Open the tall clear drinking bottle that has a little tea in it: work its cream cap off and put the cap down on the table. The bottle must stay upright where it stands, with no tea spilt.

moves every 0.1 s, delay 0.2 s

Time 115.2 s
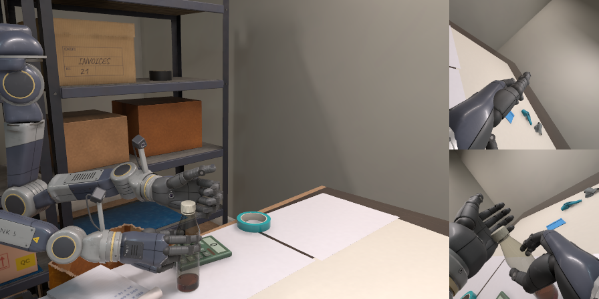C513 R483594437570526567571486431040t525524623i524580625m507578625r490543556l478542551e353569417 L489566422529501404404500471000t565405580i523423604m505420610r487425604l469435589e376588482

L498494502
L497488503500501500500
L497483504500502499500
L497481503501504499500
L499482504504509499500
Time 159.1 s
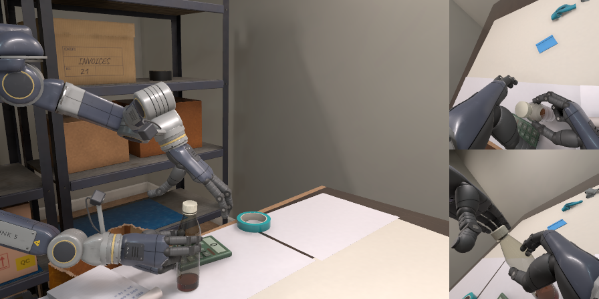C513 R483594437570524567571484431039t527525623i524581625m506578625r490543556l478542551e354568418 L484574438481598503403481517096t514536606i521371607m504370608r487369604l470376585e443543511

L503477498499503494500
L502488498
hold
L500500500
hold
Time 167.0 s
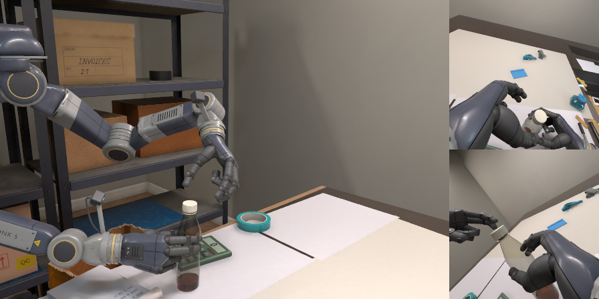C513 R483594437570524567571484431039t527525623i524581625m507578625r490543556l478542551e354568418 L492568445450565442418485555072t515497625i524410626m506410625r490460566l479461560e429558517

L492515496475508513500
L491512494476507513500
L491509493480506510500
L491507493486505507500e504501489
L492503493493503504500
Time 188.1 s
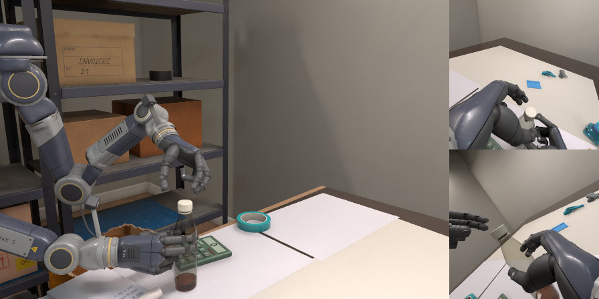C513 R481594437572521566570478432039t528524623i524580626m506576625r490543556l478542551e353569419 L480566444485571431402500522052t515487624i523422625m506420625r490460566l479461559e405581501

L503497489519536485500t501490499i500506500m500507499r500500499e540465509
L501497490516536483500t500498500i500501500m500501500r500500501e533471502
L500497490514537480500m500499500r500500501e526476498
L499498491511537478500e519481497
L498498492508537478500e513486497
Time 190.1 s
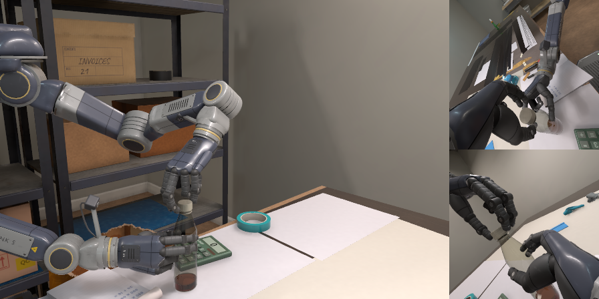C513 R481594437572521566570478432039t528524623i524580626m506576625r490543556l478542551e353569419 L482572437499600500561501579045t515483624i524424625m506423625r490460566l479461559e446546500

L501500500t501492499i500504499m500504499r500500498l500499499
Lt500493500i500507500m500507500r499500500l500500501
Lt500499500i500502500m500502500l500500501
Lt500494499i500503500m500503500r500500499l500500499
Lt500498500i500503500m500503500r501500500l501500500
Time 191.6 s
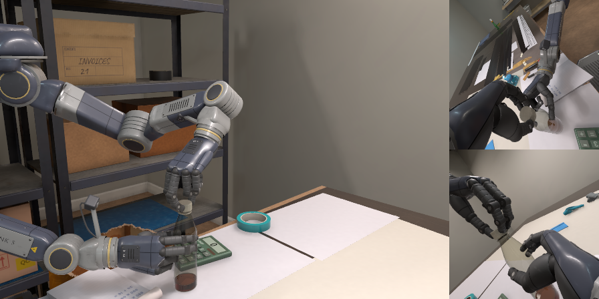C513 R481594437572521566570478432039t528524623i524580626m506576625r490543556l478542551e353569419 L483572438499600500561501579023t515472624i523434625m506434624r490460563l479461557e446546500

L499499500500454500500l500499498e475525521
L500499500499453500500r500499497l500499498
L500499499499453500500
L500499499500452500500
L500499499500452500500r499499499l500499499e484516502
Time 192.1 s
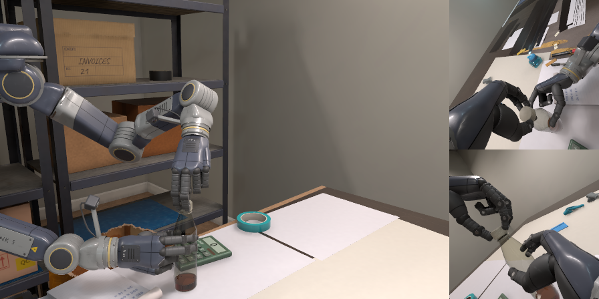C513 R481594437572521566570478432039t528524623i523580626m506576625r490543556l478542551e353569419 L483572438500600500501500600023t515472624i524434625m506434624r491460558l479460553e436557508

L500500500500453500500
L500499500500453500500
L500499500500452500500r500499499l500499499
L500499500500452500500
L500499500501452500500e514497476
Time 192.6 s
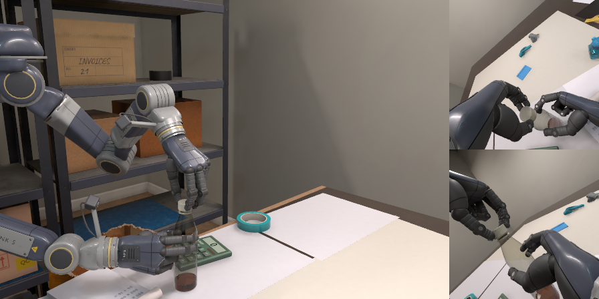C513 R481594437572521566570478432039t528524623i523580626m506576625r490543556l478542551e353569419 L483572438500600500423500564023t515472624i524434625m506434624r490459557l478459552e428565507

L500499500501452500500
L500499501501454500500
L500499500500464500500e521484481
L500499498500475500500e534457509
L500499501501480500500e539437520
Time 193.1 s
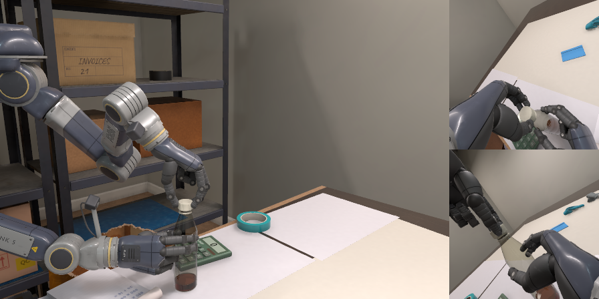C513 R481594438572521566570478432039t528524623i523580626m506576625r490543556l478542551e353569419 L483572438500600499402500481023t515472624i524434625m505434624r490458556l478458551e434565493

L500500504501480501500e532437513
Rt493548475 L499500502500479501500e525442501
L499500500500470501500e524435488
L500500500500460501500e521431475
Re500500500 L500499501500454501500e513441468
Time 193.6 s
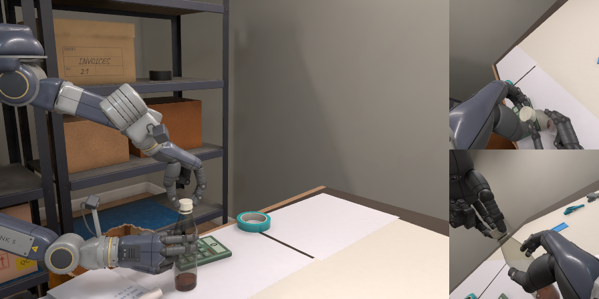C513 R481594438572521566570478432039t528524623i523580626m506576625r490543556l478542551e353568419 L483572438501600499418501443023t514472624i524434625m505434624r490458556l478458551e450538497

L500498501500454501500e505455468
Re500498500 L500495501500470501500e502470479
L499493501500489500500e500483492
Rt496549474 L499494501500498500500e500493497
Le500497498
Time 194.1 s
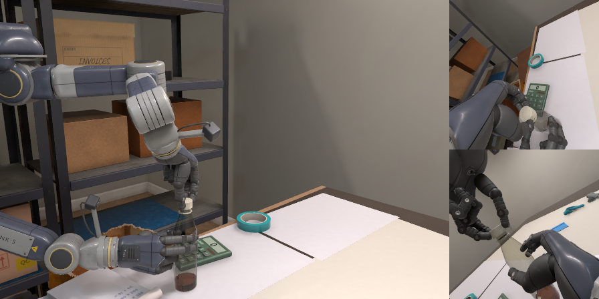C513 R481594437572521566570478432039t528524623i523580626m506576625r490543556l478542551e353568419 L483571438500600500476500403023t515472624i524434625m505434624r490458556l478458551e456510484

hold
hold
R496509501 L499493500e499491500
R496506501 L501486501500502500500e498480499
R497503501 L507485502500510500500e497476501
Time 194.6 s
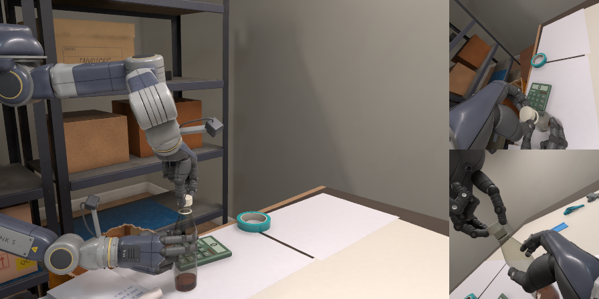C513 R481594437572521566570478432039t528524623i524580626m506576625r490543556l478542551e353569419 L483570438500600500478500402023t515472624i524434625m505434624r490458556l478458551e456508484

R497501501t497539484i498475495m500478493 L515488503500519500500e496479508
Rt498514497i500491499m500492498 L524492505500528500500e497491517
Rt501500500i500501500m500501500 L531495506500535500500e497501526
R498501501t501499499i500502500m500502500 L537498507500541500500e496506532
Rt500499499i500503500m500503500 L543501507499544500500e495513535
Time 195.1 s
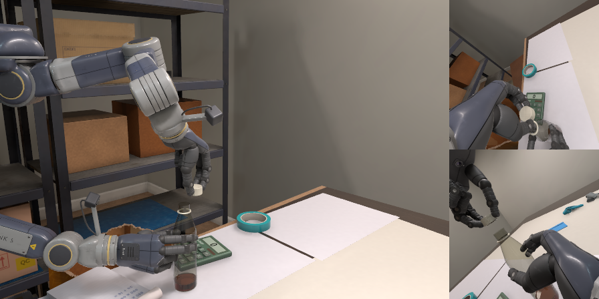C513 R481594437571523566570479432041t527522624i523580626m506576625r490543556l478542551e351570419 L490564439500600500453500412023t515472624i524434625m505434624r490458556l478458551e454498488

Rt499498500i500503500m500503500 L547506508499545499500
R498499500t493485501i500511500m500511500r500498503l501498502 L547512509499545499500
Rt488474500i500520499m500521499r500497504l500499503 L543519508500544499500e493521526
Rt490480500i500515499m500515499r500498506l501498505 L538525506499542499500e495526518
Rt494492500i500504500m500505500l500499503 L529529505499538499500e497529511
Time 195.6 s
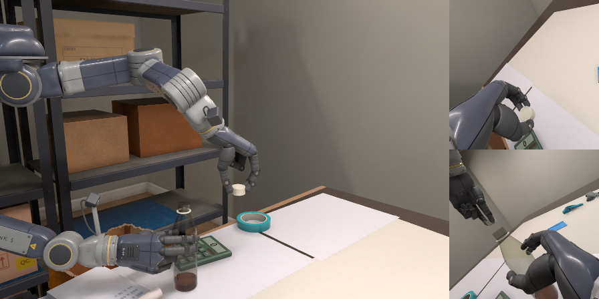C513 R481595438571524566570480432056t526515624i523588626m506584626r490542557l478541552e351571419 L514566443499600500404499473023t515472624i524434625m505434624r490458556l478458551e451504506

R499498499i500495500m500498500 L519531504499534499500t500482495i499509498m501507498r500499500e497531507
Ri500494500r500500502l500500502 L513533502499532499500e498534501
R498498500t499501500r500500502 L510536502499530499500e497539496
Rr500500502 L506538502499529499500e498539490
R496499498r500500502l501500502 L503540501499527499500
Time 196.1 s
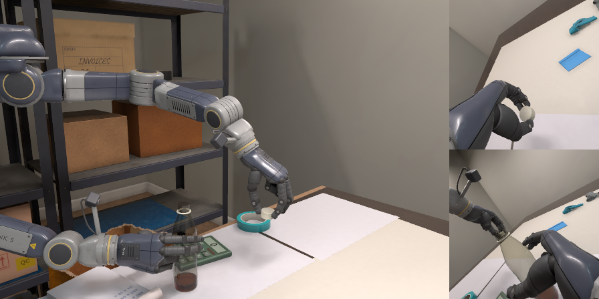C513 R481594438571524566570480432085t516497624i523597625m506597625r490540563l478539556e351571419 L529582446499600501409499541023t514472624i524434625m506434625r490457556l478458551e449519511

R492498493 L502540500500525499500
R486495488 L499540500500520499500t503483495m500509497
R481492483 L498536500500511499500
R478490480 L497530500
R477489480 L498524500
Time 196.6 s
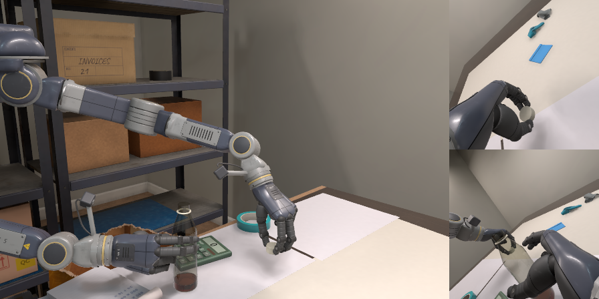C513 R478593435571524566570480432083t515498624i523596625m506597625r490540566l479539559e347574417 L532604446499600500437500578023t514472624i524435625m507434625r490457556l478458551e449538502

R478489481 L498519500
R479488481 L499513500
R479487482 L498508500
R478486482 L498504501
R480487484 L498502500
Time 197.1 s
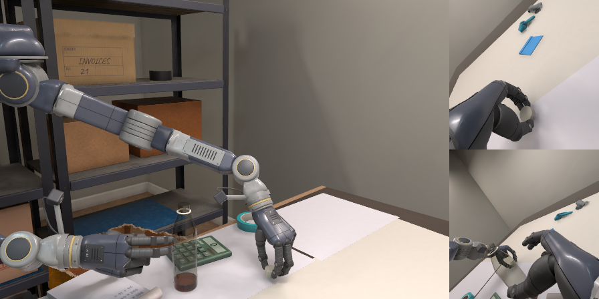C513 R467588424571524566570480431083t515498624i523596625m506597625r490540566l479539559e334581402 L531617446500600500439500580023t515472624i524435625m507434625r490457556l478458551e448544494

R484490487 L499501500
R489493492 L498501500
R494497496 L498501500
R498499499
hold
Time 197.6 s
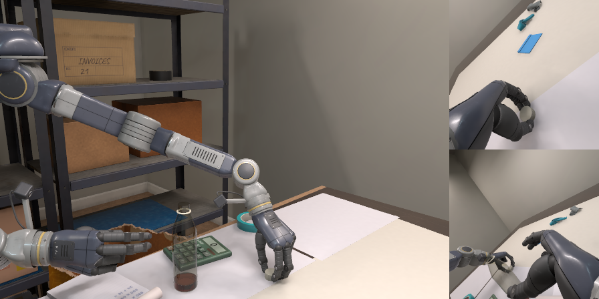C513 R458582416571523566570480432083t515498624i523596625m506597625r490540566l479539559e326581388 L531619446500600500439500580023t515472624i524435625m507434625r490457556l478458551e448545493

Lt503481494i498508497m499507497
hold
R499500500
R500500500
hold
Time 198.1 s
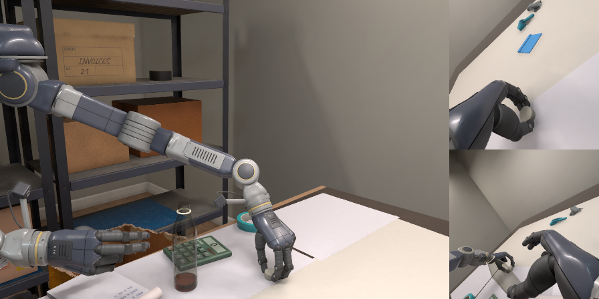C513 R457582416571524566570480432083t515498624i523596625m506597625r490540566l479539559e326581387 L531619446500600500439500580023t516472624i524435625m506435624r490457556l478458551e448545493

R499500500
Lt501482494
hold
L499499500
hold
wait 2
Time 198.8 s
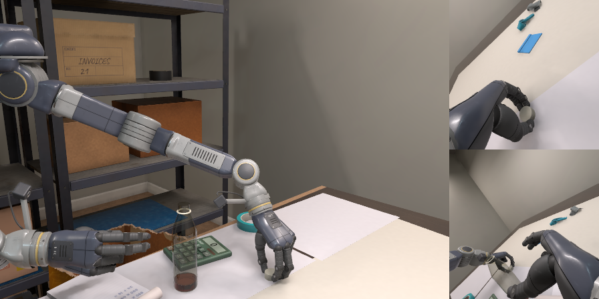C513 R458582416571524566570480432083t515498624i523596625m506597625r490540566l479539559e326581387 L531619446500600500439500580023t516472624i523435624m506435624r490457556l478458551e448545493

L498499500
hold
Lt500482495
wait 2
Lt500490497i499505499m500504499
Lt501499500i500501500m500501500
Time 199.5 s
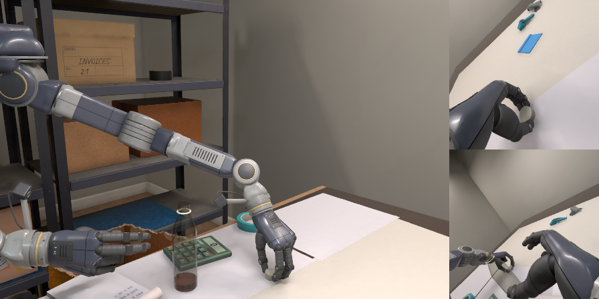C513 R458582416571524566570480432083t515498624i523596625m506597625r490540566l479539559e326581387 L531619446500600500439500580023t515472624i523435624m506435624r490457556l478458551e448545493

Lt501501500i500499500m500499500
Lt501502500i500497500m500497500
Lt500502500i500496500m500496500
Lt500506500i500493500m500493500r500501502l500501501
Lr500502504l500502504
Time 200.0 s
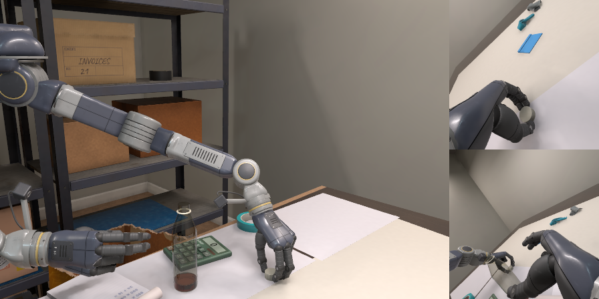C513 R458582416571524566570480432083t515498624i523596625m506597625r490540566l479539559e326581387 L531619446500600500439500580028t516475624i523432625m506432624r490457556l478458551e448545493

Lt499504500m500496500r500501503l501503504
Li500498501m500498501r500501506l501501505
hold
L498494500t500501500r500501505l500500503
L498485500r500500502
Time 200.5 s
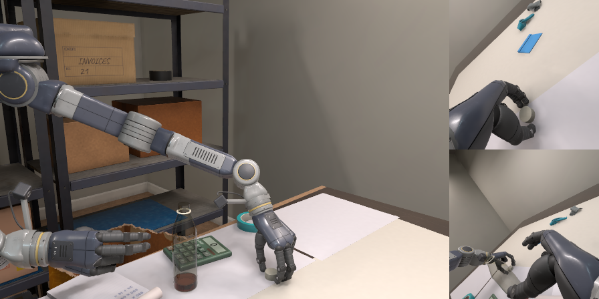C513 R458582416571524566570480432083t515498624i523596625m506597625r490540566l479539559e326581387 L532619446500600500439500580041t515481624i524425625m506425625r490459562l479461556e448545493

L497475500r500500502l500500502
L497467500
L496461500
L494454499e502479519
L491451498e502476520
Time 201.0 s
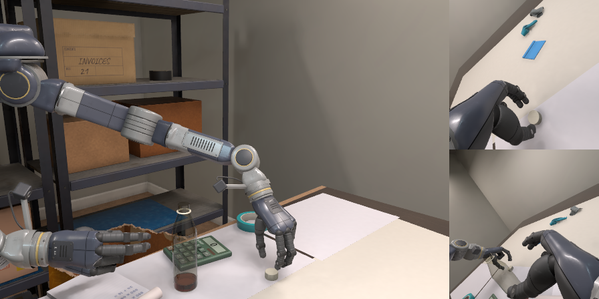C513 R458582416571524566570480432083t515498624i523596625m506597625r490540566l479539559e326581387 L531608446500600500439500580041t515481624i524425626m506425625r490460566l478461559e448542499

L487450498e500476520
L483452497e498478519
L478454496e497477519
L471458495
L466462495
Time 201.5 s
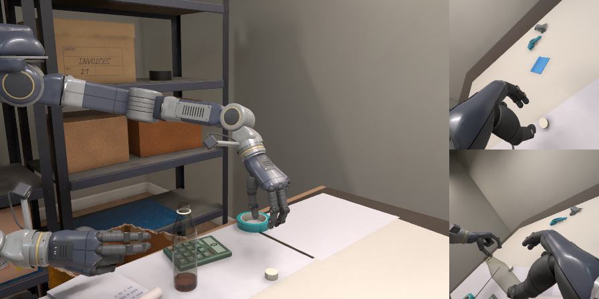C513 R458582416571524566570480432083t515498624i523596625m506597625r490540566l479539559e326581387 L525582445500600500439500579041t515481624i524425626m506425625r490460566l478461559e448530511

L461469494
L456475492
L454482491e488487519
L454489492e489489516
L457495493e491492512
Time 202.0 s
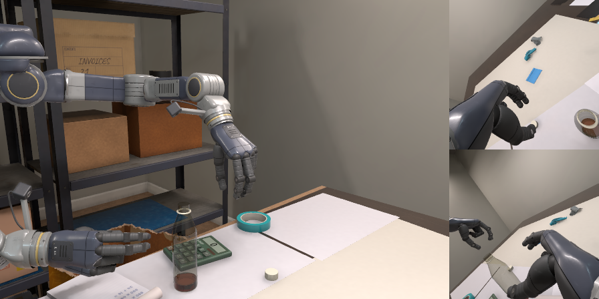C513 R458582416571524566570480432083t515498624i523596625m506597625r490540566l479539559e326581387 L505565442501600500439500579042t515481624i524425626m506425625r490460566l478461559e442520523

L462500493
L469503494
L476506496
L483507497
hold
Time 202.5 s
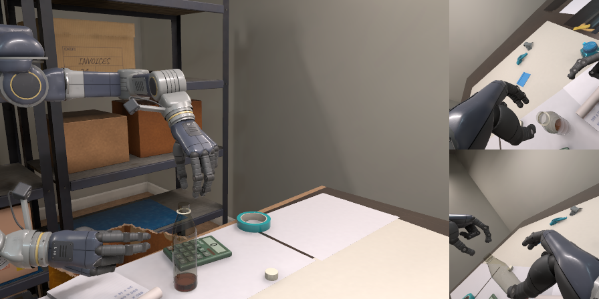C513 R458582416571524566570480432083t515498624i523596625m506597625r490540566l479539559e326581387 L485564438500600500439500579042t515481624i524425626m506425625r490460566l478461559e437517530

L497500500
hold
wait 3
L498498500
hold
hold
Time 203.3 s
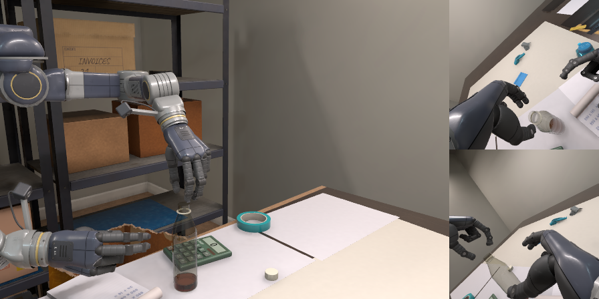C513 R458582416571524566570480432083t515498624i523596625m506597625r490540566l479539559e326581387 L482566438500600500439500580042t515481624i524425626m506425625r490460566l478461560e436518531

hold
L499505500t500499500i500501500m500501500
L498511500
L498513500
L499513500
L499511500e500502500
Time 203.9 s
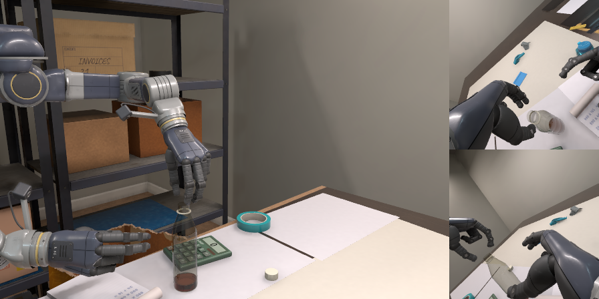C513 R458582416571524566570480432083t515498624i523596625m506597625r490540566l479539559e326581387 L482568438500600500439500580040t515481624i524426626m506426625r490460566l478461560e436519531

L498508500e500500500
L498504500e500501500
Le501503498
L499499500
Lt500496500i500505500m500504500
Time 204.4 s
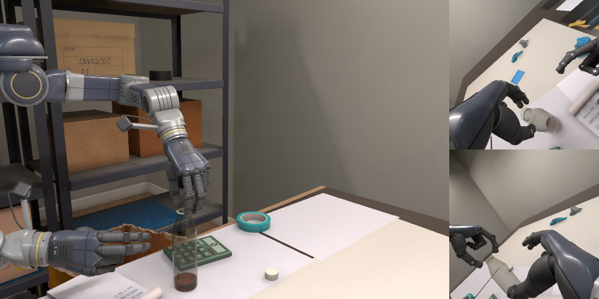C513 R458582416571524566570480432083t515498624i523596625m506597625r490540566l479539559e326581387 L482574438500600500439500580040t515481624i524426626m506426625r490460566l478461559e436521531

Lt500489500i500513500m500512500
Lt500489500i500512500m500512500
Lt500491500i500507499m500506499
Lt500501500
Lt501495498i499504498m500503498r500500499l501500499
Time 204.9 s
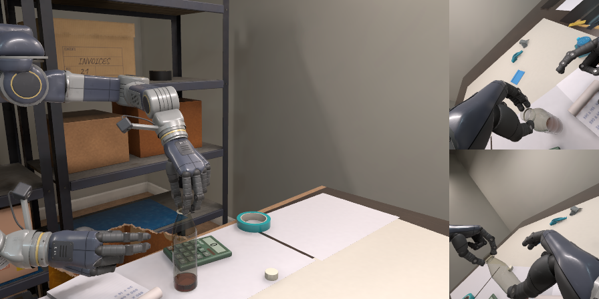C513 R458582416571524566570480432083t515498624i523596625m506597625r490540566l479539559e326581387 L482574438500600500439500580021t515472624i524437626m506436626r490460566l478461559e436521531

Lt501488496i499507498m500506498r500500497l501500497
Lt502483495i499508498m500507498
Lr500500497l501500497
L498497500i498509498m500508498r500500497
L498496500m499508497l500500498
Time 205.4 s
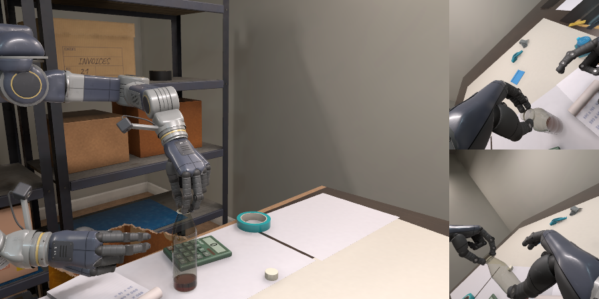C513 R458582416571524566570480432083t515498624i523596625m506597625r490540566l479539559e326581387 L482574438500600500439500580018t515471624i524438625m506438625r490460564l479461557e436521531

L499494500r500500497l500500498
L499493500i499509497l500500498
Lm500507497r500500497l500499498
L498497500
hold
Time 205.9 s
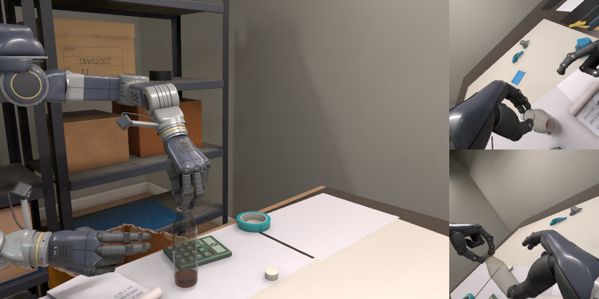C513 R458582416571524566570480432083t515498624i523596625m506597625r490540566l479539559e326581387 L482572438500600500439500580017t515471624i524439626m505438625r491460560l479461554e436521531

Lr499499499l500499499
L500498501
L505496503
L511494506r500499499l500499499
L516494509
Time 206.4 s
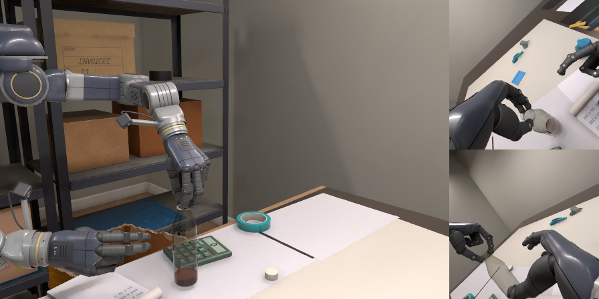C513 R458582416571524566570480432083t515498624i523596625m506597625r490540566l479539559e326581387 L482571438500600500439500580017t515471624i524439626m506438625r490459557l478459552e436520531

L519495511
L523495514r500498499e502498498
L525496517
L528497519
L530498521
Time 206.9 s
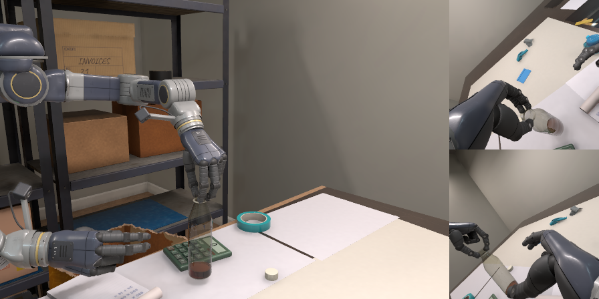C513 R458582416571524566570480432083t515498624i523596625m506597625r490540566l479539559e326581387 L492569443500600500439500580017t515471624i524439626m506438625r490458556l478458551e436520531

L531498523e504502495
L530498524
L530499524
L529501525
L526501524
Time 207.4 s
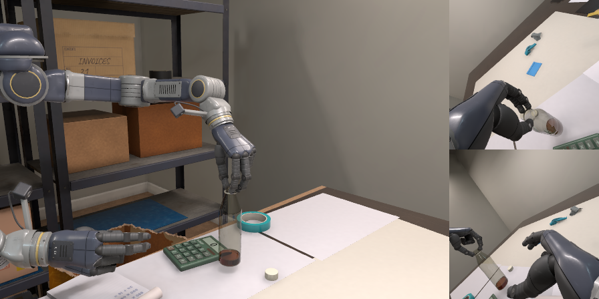C513 R458582416571524566570480432083t515498624i523596625m506597625r490540566l479539559e326581387 L509568455500600500439500580017t515471624i524439626m506438625r490457556l478458551e438522529

L523501523e509500490
L521502521e508499490
L519502519e509498489
L515502516e507500490
L513502515
